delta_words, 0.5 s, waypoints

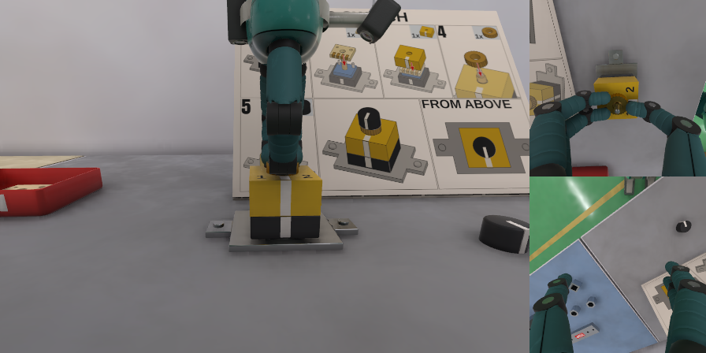R 391 -72 156, 0 100 0, -89 0 45, 126, tips 0 -75 146, 12 74 147, -12 74 147. L 15 48 212, 0 100 0, -6 0 -100, 19, tips 0 19 129, 12 -17 131, -12 -17 131. Base. Camera 104, 0 24 97, 100 0 0

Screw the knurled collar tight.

R right 0 L right 1 down 1 away 1 cw 58 close 15t500492496i500509496m500508497 B500500500
